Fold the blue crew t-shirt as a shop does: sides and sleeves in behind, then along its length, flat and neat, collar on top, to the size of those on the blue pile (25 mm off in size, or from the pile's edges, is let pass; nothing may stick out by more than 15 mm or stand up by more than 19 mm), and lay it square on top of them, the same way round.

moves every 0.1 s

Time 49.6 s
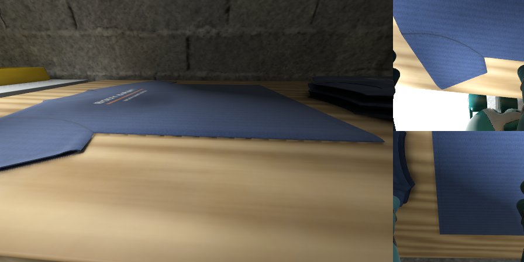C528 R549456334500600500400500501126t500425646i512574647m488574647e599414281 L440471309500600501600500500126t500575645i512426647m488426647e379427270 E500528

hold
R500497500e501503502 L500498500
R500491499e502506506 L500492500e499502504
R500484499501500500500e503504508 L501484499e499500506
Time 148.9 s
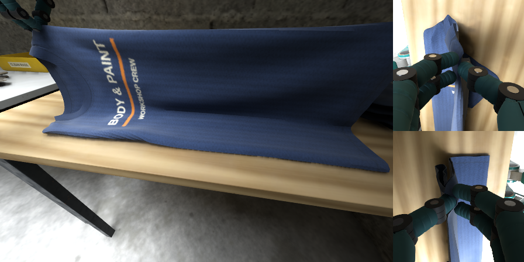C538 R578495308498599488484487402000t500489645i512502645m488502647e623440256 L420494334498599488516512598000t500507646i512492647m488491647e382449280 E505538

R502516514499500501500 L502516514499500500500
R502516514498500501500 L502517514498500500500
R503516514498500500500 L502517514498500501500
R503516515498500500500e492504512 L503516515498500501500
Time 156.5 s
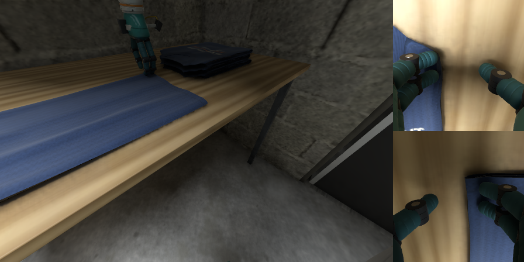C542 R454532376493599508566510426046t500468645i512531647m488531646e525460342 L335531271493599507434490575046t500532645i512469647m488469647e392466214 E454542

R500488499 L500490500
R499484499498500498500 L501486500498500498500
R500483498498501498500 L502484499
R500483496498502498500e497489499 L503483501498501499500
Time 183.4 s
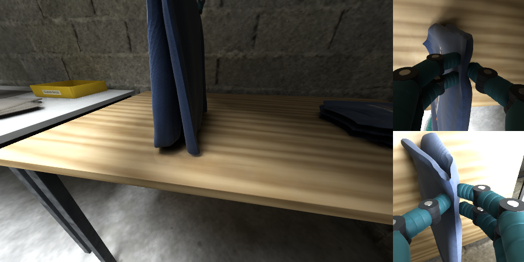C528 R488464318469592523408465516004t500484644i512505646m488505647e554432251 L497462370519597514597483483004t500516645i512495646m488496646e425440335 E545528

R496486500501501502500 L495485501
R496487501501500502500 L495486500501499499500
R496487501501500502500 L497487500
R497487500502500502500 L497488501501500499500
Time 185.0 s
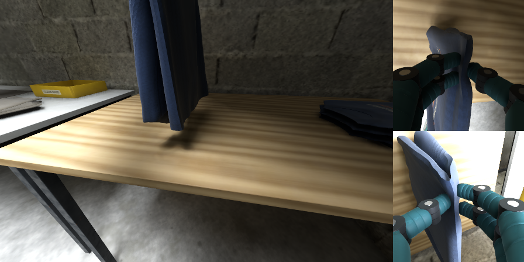C528 R484449319463589528411458516004t500484644i512505646m488505647e550426250 L493448371523596517596479483004t500516645i512495646m488496646e426436334 E545528

hold
Ri500483491
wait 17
B504497500
B511492500
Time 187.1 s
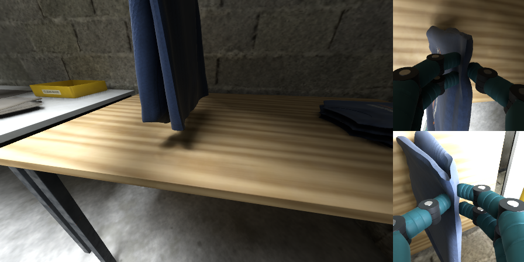C528 R484449319463589528411458516004t500484644i512505646m488505647e551426250 L492448371524596517596479483004t500516645i512495646m488496646e426436334 E545528

B519487500
B526482500
B532477500
B538473500
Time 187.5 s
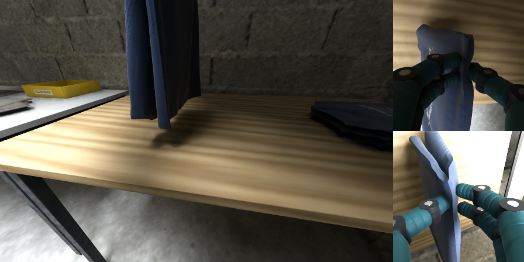C528 R484449319463589528411458516004t500484644i512505646m488505647e551426250 L493448371524596517596479483004t500516645i512495646m488496646e426436334 E545528

B543470500
B546468500
B549466500
B551464500
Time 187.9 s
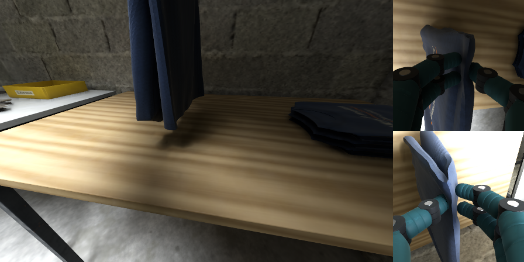C528 R484449319463589528411458516004t500484644i512505646m488505647e550426250 L493448371524596517596479483004t500516645i512495646m488496646e426436334 E545528

B552463500
B551464500
B550465501
B548467501
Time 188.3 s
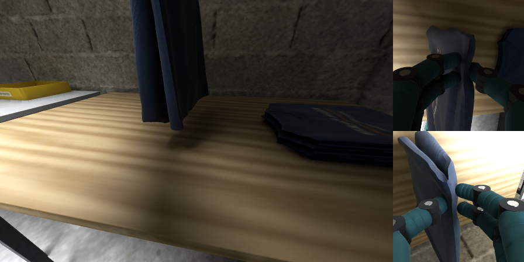C528 R484449319463589528411457516004t500484644i512505646m488505647e550426250 L493448371523596517596480483004t500516645i512495646m488496646e425436334 E545528

B544469500
B540472500
B534475500
B528480500
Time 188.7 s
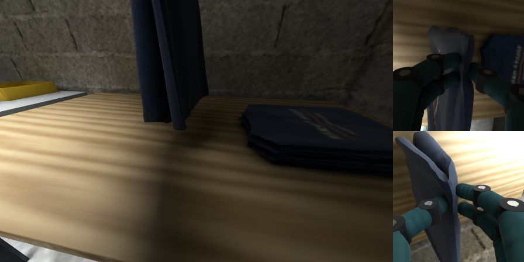C528 R484449319462589528411457516004t500484644i512505646m488505647e550426250 L493448371523596517596480483004t500516645i512495646m488496646e425436334 E545528

B522485500
B515490500
B507495500
hold
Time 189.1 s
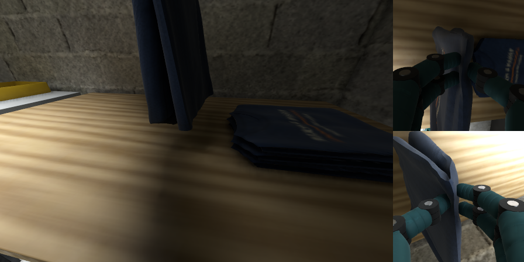C528 R484449319462588527411457516004t500484644i512505646m488505647e550426249 L493448371523596517596480483004t500516645i512495646m488496646e425436334 E545528

hold
hold
hold
hold
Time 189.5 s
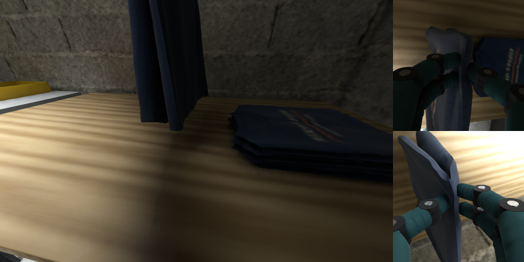C528 R484449319463589528411458516004t500484644i512505646m488505647e550426250 L493448371523596517596479483004t500516645i512495646m488496646e426436334 E545528

hold
hold
hold
hold
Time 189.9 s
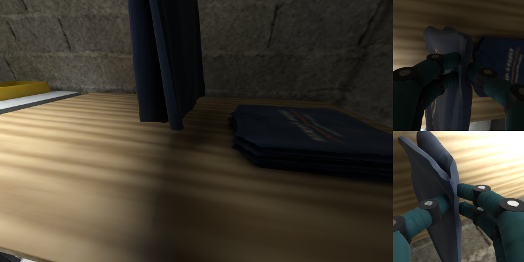C528 R484449319463589528411458516004t500484644i512505646m488505647e550426250 L493448371523596517596479483004t500516645i512495646m488496646e426436334 E545528

hold
R500500500 L500500500
hold
hold
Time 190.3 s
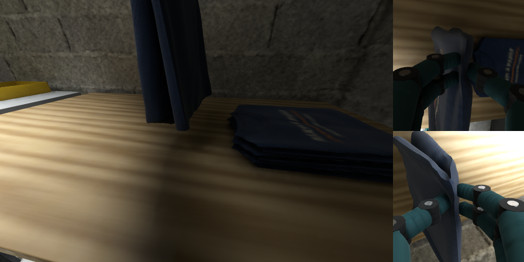C528 R484449319463589528411458516004t500484644i512505646m488505647e550426250 L493448371523596517596479483004t500516645i512495646m488496646e426436334 E545528

hold
hold
hold
hold
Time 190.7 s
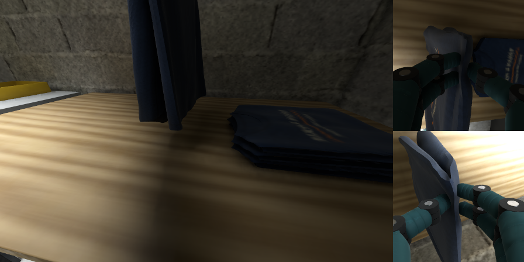C528 R484449319463589528411458516004t500484644i512505646m488505647e550426250 L493448371523596517596479483004t500516645i512495646m488496646e426436334 E545528

hold
hold
hold
hold
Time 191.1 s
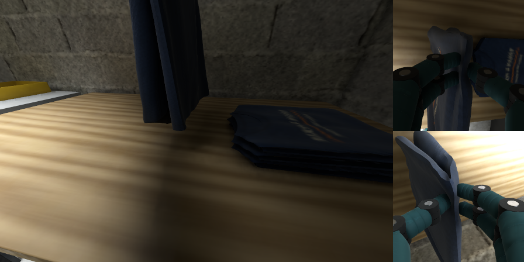C528 R484449319463589528411458516004t500484644i512505646m488505647e550426250 L493448371523596517596479483004t500516645i512495646m488496646e426436334 E545528

hold
hold
hold
hold
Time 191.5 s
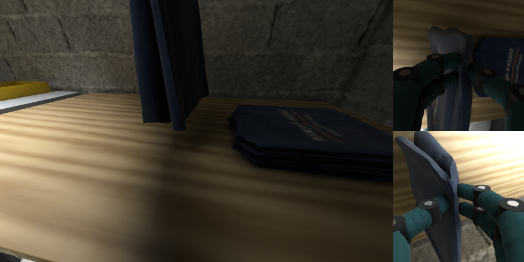C528 R484449319463589528411458516004t500484644i512505646m488505647e550426250 L493448371523596517596479483004t500516645i512495646m488496646e426436334 E545528

hold
hold
hold
R500501500 L500501500
R501502499499500500500 L501502500499500500500
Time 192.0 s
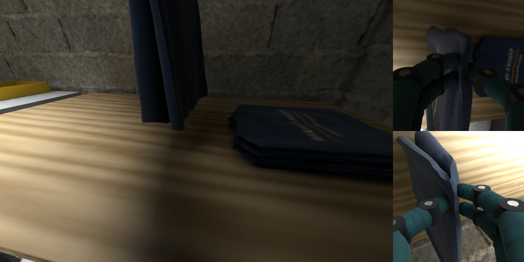C528 R484449319463589528411458516004t500484644i512505646m488505647e550426250 L493448371523596517596479483004t500516645i512495646m488496646e426436334 E545528

R502503499498499500500 L502503499498500501500
R502504499498499499500 L502505499498500502500
R502506499497499499500 L503506499498501502500
R502507499496499499500 L503507499497501502500
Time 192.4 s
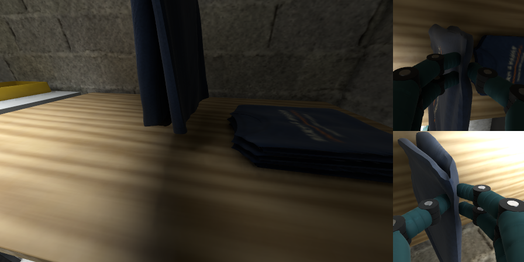C528 R485451318463590524410459516004t500484644i512505646m488505647e550427250 L493450370521597514597481483004t500516645i512495646m488496646e427437335 E545528

R503509499496498499500 L504508499496500502500
R504509498496498499500 L504509498496500503500
R504509498496499499500 L504510498496501503500
R504509498496499499500 L504510498496501503500
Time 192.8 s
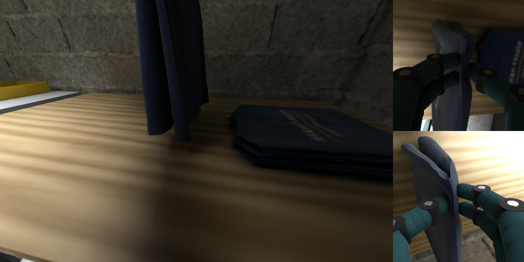C528 R486455317464592518409461516004t500484644i512505646m488505647e549429251 L495454369517598508597484483004t500516645i512495646m488496646e430438336 E545528

R504510499496498499500 L504509499496501503500
R504509499496498499500 L504509499496501503500e506500501
R503508498496498498500 L504509499496500502500e504497500
R503508498496499498500 L503507498497500502500
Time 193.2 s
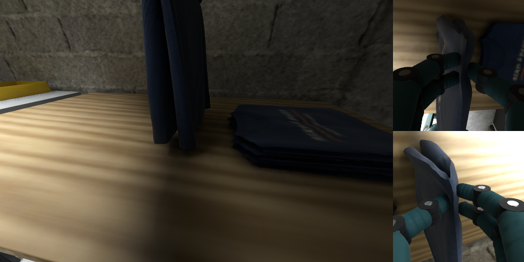C528 R488459317465593511408464516004t500484644i512505646m488505647e548431252 L497458369513599502598487483004t500516645i512495646m488496646e433437337 E545528

R502506499497499499500 L503506498498501502500
R502506499497499500500 L502506499498501502500
R502504500498499500500 L502504500498500501500
R501502500 L501502500
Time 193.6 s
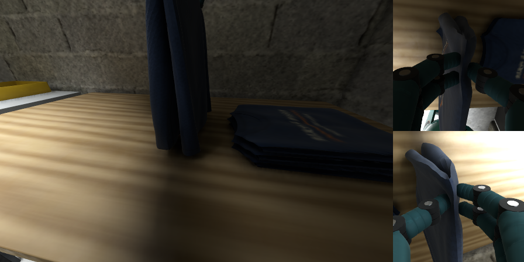C528 R489462316466594506408465516004t500484644i512505646m488505647e547432253 L498460368511599499598489483004t500516645i512495646m488496646e435438337 E545528

R501501500499500499500
hold
R500500499500500500500
hold
